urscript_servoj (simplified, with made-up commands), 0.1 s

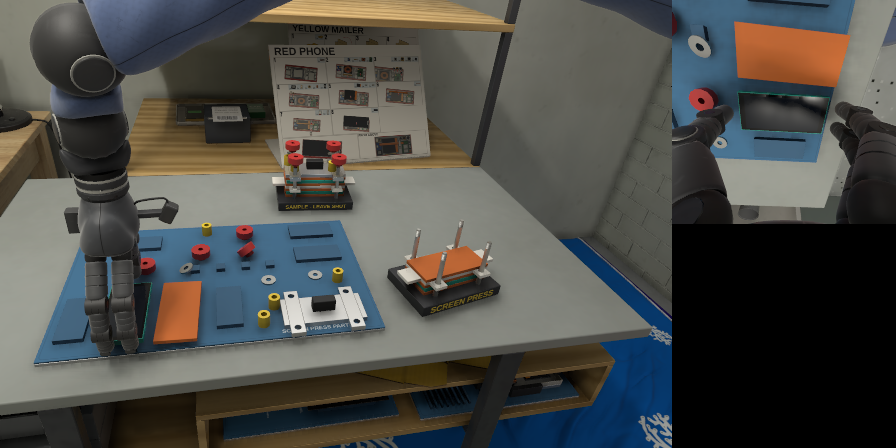R joints 107 -3 -120 86 -60 19 23, 760 190 43, 0 0 -100, -91 41 0, 134, tips 0 -79 176, 15 77 178, -15 78 178. Torso joints 635. Base. Camera 170 296 522, 66 -54 -52, -60 -80 7
servoj([1.8685, -0.0468, -2.1005, 1.4939, -1.0468, 0.3325, 0.4034])
rq_move(30)
set_thumb([0.000, -0.079, 0.176])
set_index([0.015, 0.077, 0.178])
set_middle([-0.015, 0.078, 0.178])
set_torso([0.635])
set_base([0.000, 0.000, 0.0000])

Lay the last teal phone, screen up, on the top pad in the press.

servoj([1.8562, -0.0487, -2.1042, 1.4913, -1.0419, 0.3196, 0.4037])
set_thumb([0.000, -0.080, 0.176])
set_index([0.015, 0.078, 0.178])
set_base([0.000, 0.000, -0.0002])
